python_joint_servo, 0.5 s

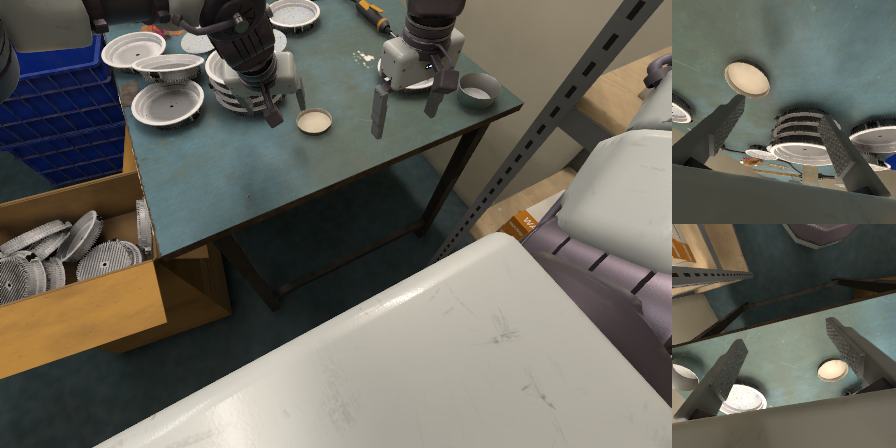R joints -32 135 30 120 -61 26 151, 425 -335 137, 0 0 -100, 0 100 0, 104. L joints 111 -12 -114 71 -54 5 153, 614 -158 100, 41 -22 -89, 43 90 -3, 96. Torso joints 571. Camera 113 -33 505, 43 -23 -87, -46 -89 0
right.servo_j([-0.566, 2.353, 0.528, 2.089, -1.065, 0.450, 2.631])
right.gripper.move(0.104)
left.servo_j([1.935, -0.204, -1.991, 1.243, -0.940, 0.080, 2.674])
left.gripper.move(0.096)
torso.move(0.571)

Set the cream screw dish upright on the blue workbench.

right.servo_j([-0.568, 2.354, 0.529, 2.090, -1.064, 0.448, 2.634])
left.servo_j([1.742, -0.356, -1.884, 1.014, -0.948, -0.130, 2.456])
